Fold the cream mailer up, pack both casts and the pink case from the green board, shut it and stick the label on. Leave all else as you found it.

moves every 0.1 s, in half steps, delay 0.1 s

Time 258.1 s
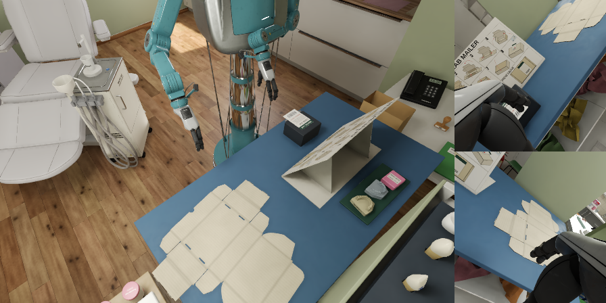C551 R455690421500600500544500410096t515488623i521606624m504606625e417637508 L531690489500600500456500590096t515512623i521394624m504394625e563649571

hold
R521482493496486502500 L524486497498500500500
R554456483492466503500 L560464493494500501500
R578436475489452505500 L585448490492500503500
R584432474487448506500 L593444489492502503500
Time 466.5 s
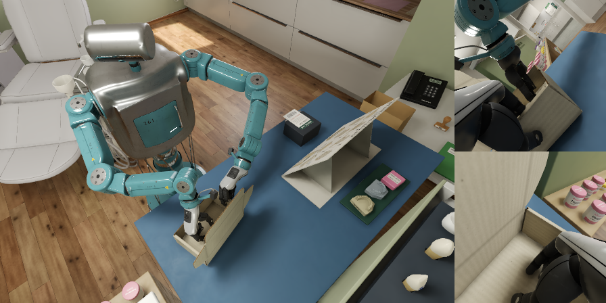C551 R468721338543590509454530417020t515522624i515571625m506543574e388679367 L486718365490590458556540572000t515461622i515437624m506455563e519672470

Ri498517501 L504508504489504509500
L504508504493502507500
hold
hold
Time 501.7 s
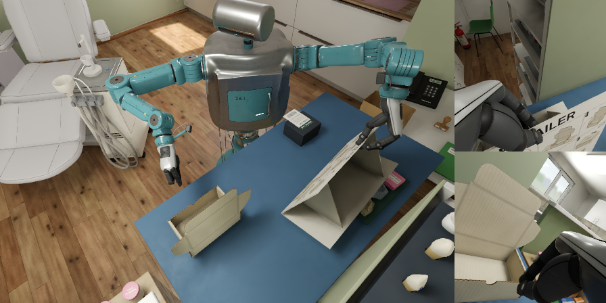C551 R444692371518593467501466406000t514539625i518550625m506543573e382658461 L583644364438578491442463573000t513461624i518449624m502449625e619627452

hold
hold
hold
hold
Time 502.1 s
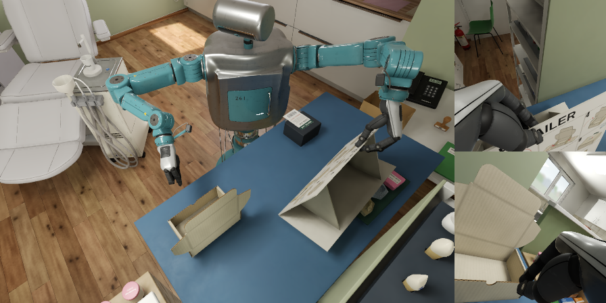C551 R445692371518593467501466406000t514539625i518550625m506543573e382658461 L583644364438578490442463573000t513461624i518449624m502449625e619626452

hold
L498498502
hold
hold
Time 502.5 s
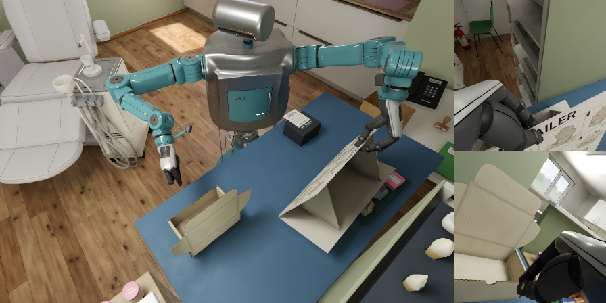C551 R445692371518593467501466406000t514539625i518550625m506543573e382658461 L583644364438578490442463573000t513461624i518449624m502449625e619626452

hold
hold
hold
L500498500 B502496500
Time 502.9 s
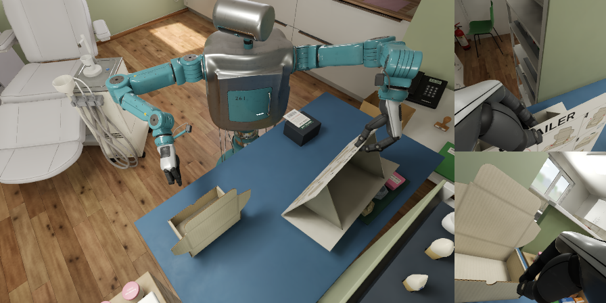C551 R445692371518593467501466406000t514539625i518550625m506543573e382658461 L583644364438578490442463573000t513461624i518449624m502449625e619626452

B507489500
B514479500
B521470500
B527461500
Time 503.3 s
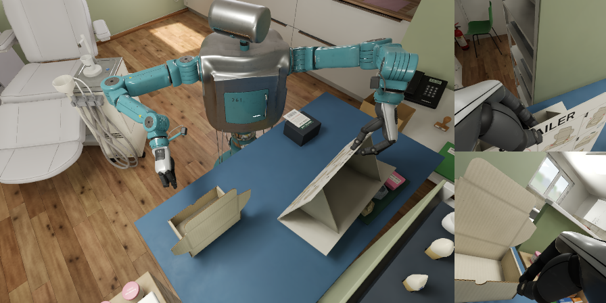C551 R437692365518593467501466406000t514539625i518550625m506543573e374658455 L575644359438578490442463573000t513461624i518449624m502449625e611626446

B532455500
B535450500
B536447500
B537446500
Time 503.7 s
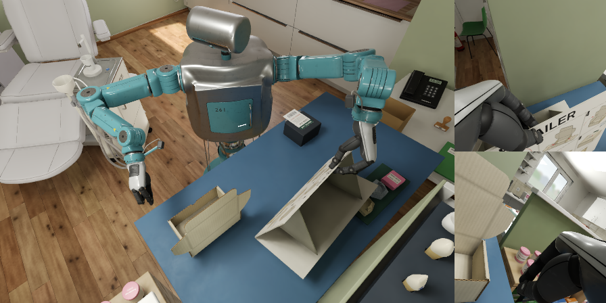C551 R417692348518593467501466406000t514539625i518550625m506543573e354658438 L555644342438578490442463573000t513461624i518449624m502449625e591626430

B536448500
B534451499
B531455499
B527461500
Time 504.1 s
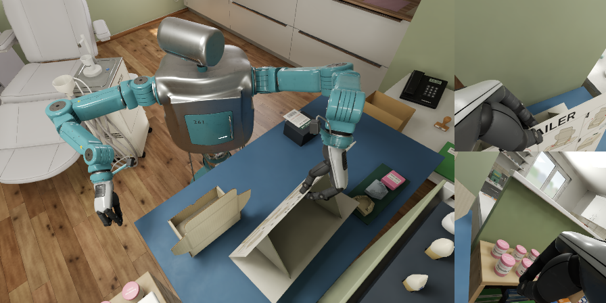C551 R396692332518593467501466406000t514539625i518550625m506543573e334658422 L534644325438578491442463573000t513461624i518449624m502449625e570626413

B522468500
B516477500
Lt502472486m503512493 B509487500
hold
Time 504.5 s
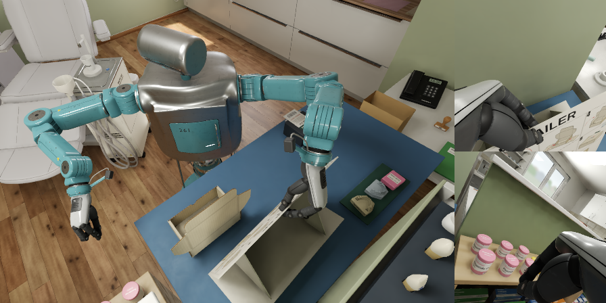C551 R385693323519593467501466406000t514539625i518550625m506543573e323658414 L523644317438578491442463573000t513461624i518449624m501449625e560626405

hold
hold
hold
hold
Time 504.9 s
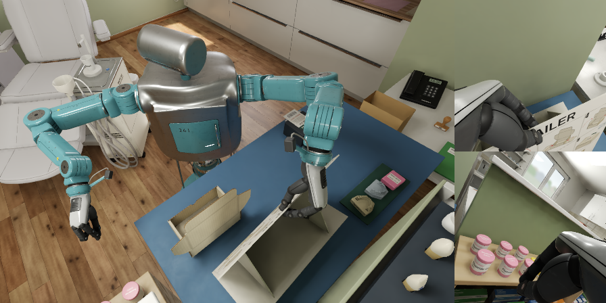C551 R386692324518593467501466406000t514539625i518550625m506543573e324658414 L524644317438578490442463573000t512461624i518449624m502449625e561626405

hold
hold
L502524500
L504550500
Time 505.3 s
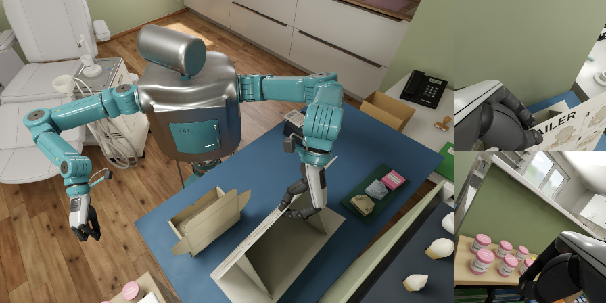C551 R386692324518593467501466406000t514539625i518550625m506543573e324658414 L524645317438578490442464573000t512461624i518449624m502449625e561627405

L506556499
L504544500
L502534498502500500500
L504528496
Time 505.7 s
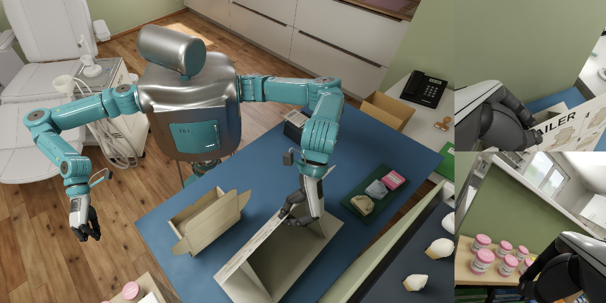C551 R386692324518593467501466406000t514539625i518550625m506543573e324658414 L525656317438578491442463573000t512461624i518449624m501449625e564632406

L509522491
L514518484
L518512480
L518512480
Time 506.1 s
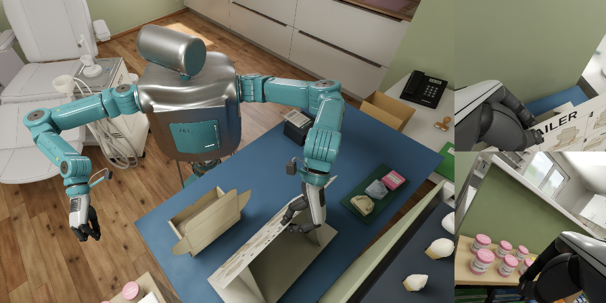C551 R386692324518593467501466406000t514539625i518550625m506543573e324658414 L528659314438578491442463573000t512461624i518449624m501449625e564634404

L516514480
L518514480
L518514480
L516514482
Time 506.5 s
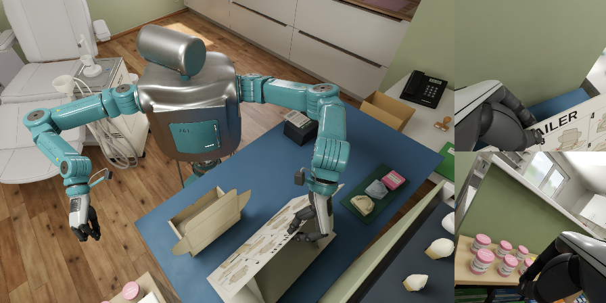C551 R386692324518593467501466406000t514539625i518550625m506543573e324658414 L531662310438578491442463573000t513461624i518448624m502449625e562636401

L509510489
hold
L500500500
L500500500500500498500
hold
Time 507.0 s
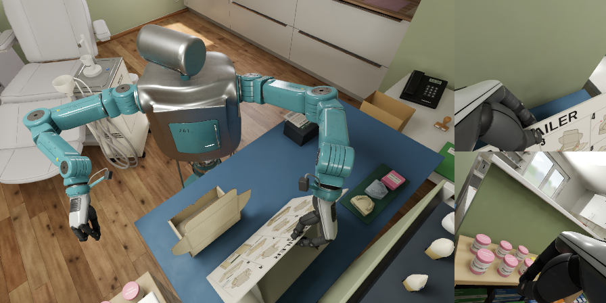C551 R386692324518593467501466406000t514539625i518550625m506543573e324658414 L532664308438578491442463573000t513460624i518448624m502449625e562636400

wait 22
Lt501481493i502512495m503508496
Lt500496499i501503499m501502499
Lt500501500i499499500m500499500
Lt499501500i498499500m499498500
L500500500t499501499i499498499m499498499
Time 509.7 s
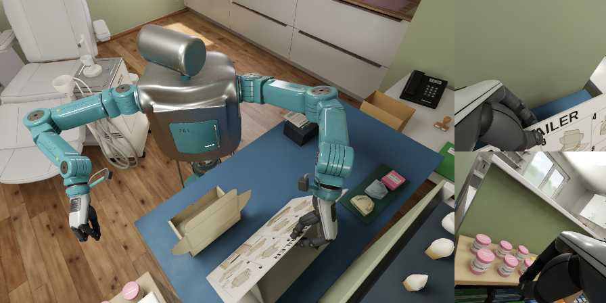C551 R386692324518593467501466406000t514539625i518550625m506543573e324658414 L533664308439578491442463573001t513463624i518446625m502448626e562636400

Lt499502499i499498499m499498499
Lt500506500i500492500m499491500
Lt501513500i501487501m500488500
Lt502516500i502483501m502483500
